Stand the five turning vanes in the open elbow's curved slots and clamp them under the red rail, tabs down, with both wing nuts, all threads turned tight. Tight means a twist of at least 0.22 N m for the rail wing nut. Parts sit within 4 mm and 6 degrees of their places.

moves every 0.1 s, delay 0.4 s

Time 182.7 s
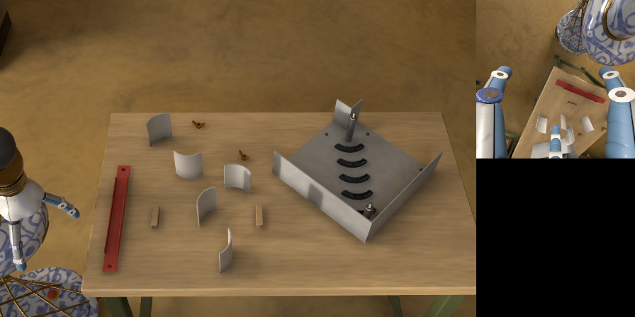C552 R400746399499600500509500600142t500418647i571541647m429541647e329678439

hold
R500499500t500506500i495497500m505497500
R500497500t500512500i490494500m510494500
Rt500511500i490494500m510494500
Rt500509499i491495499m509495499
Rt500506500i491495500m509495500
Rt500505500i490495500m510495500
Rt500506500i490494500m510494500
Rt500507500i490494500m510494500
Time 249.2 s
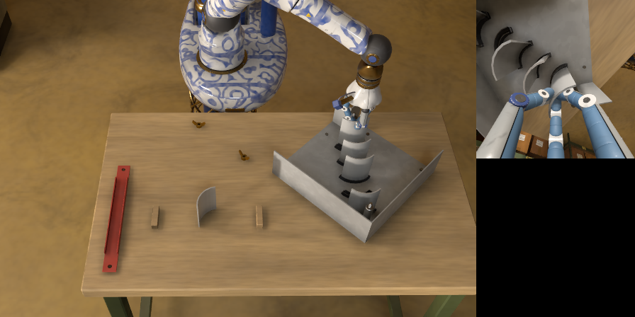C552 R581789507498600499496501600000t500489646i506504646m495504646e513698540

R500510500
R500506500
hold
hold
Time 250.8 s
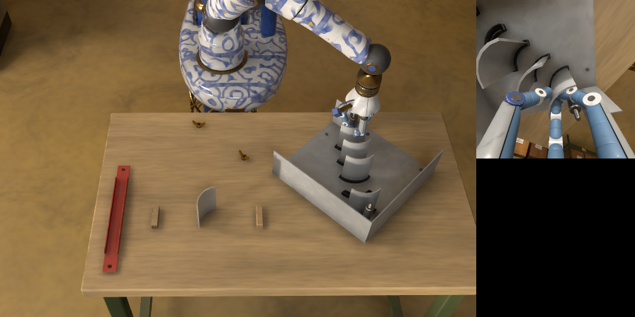C552 R582796507497600500496500600009t500485646i510506645m491506645e515701538

R500492502t500498500i502501500m498501500
R498484502500501500500
R491478498500506500500
R483477491500512499500
R468480481500520499500
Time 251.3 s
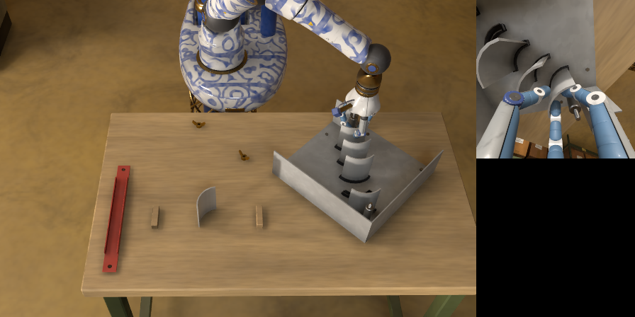C552 R582796507497600500496500600020t500482647i516509646m485509646e515701538

R455484474500528500500
R447488471500533500500
R446491469499535500500
R445494469500536500500
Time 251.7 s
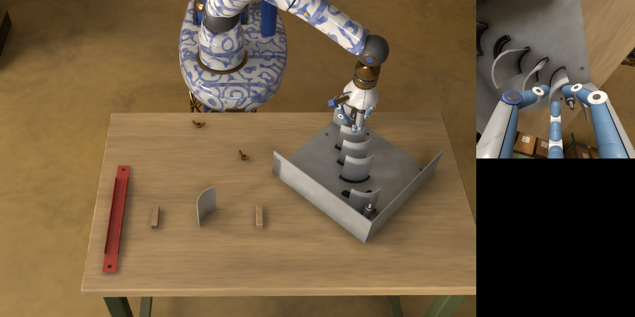C552 R579789507498600499502501600024t500480647i517510646m483510646e511697541

R445495469500536500500
R444497468500535500500
R445498468500535500500
R445500468500535500500
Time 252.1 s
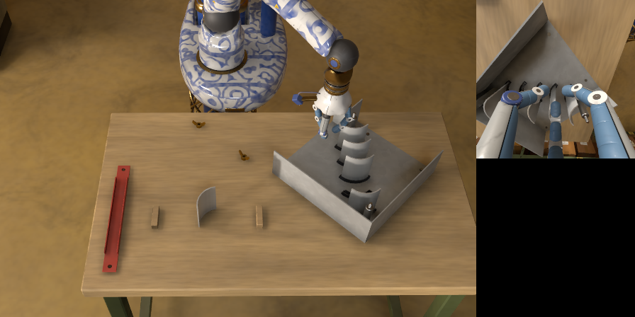C552 R560782496499600500544501590024t500480647i517510646m483510647e501691546

R445501469500535500500
R444502469500536501500
R445503469500536500500
R445505469499535500500
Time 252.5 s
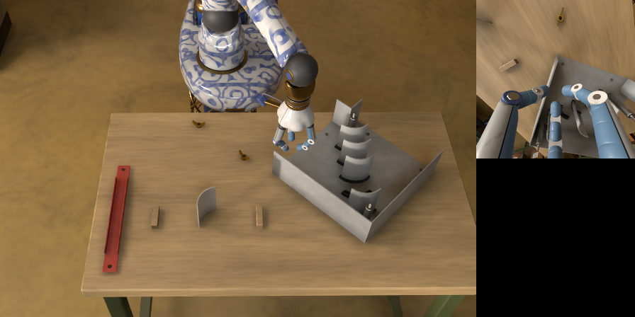C552 R535781482499600500584500555024t500480647i517510646m483510647e494690547

R445506469499534500500
R449508471500533500500
R454510474500530500500
R466512481500522501500
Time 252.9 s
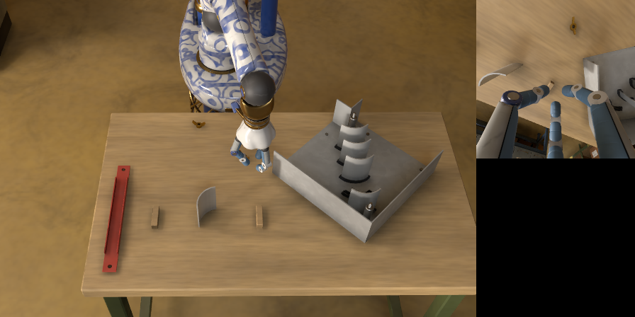C552 R508781467500600501600500497024t500480647i517510646m483510647e488693542

R479513488499513501500
R491508494499506500500
hold
hold
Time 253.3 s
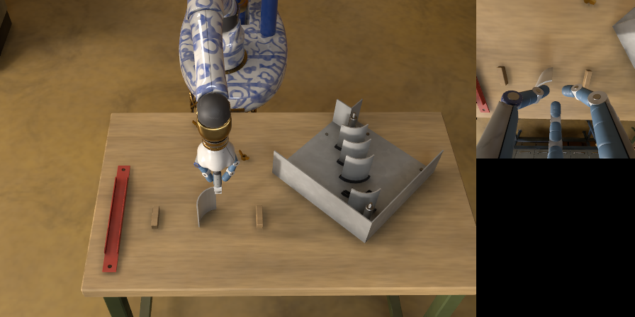C552 R486785455501600501586500450024t500480647i517510646m483510647e482701533

hold
hold
hold
R501500500
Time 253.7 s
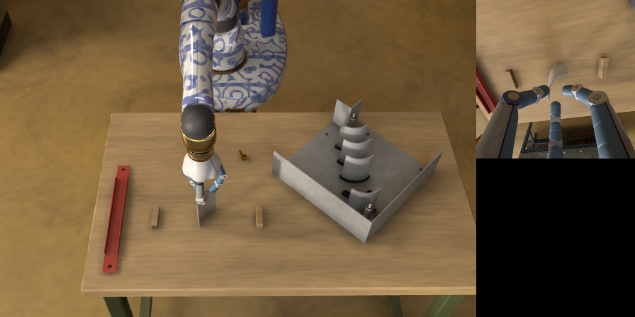C552 R480788452500600500579500439024t500480647i517510646m483510647e481704530

hold
hold
hold
R498507503
R497514506500499500500t500503500i498499500m502499500
